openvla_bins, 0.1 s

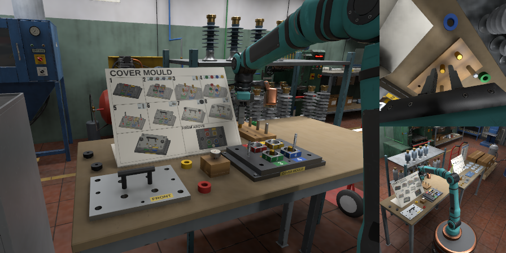R 207 -27 968, -1 95 30, 12 -30 95, 27. Base. Camera 315, 1 -95 -30

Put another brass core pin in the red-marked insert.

128 128 128 128 128 128 64 128 128 128
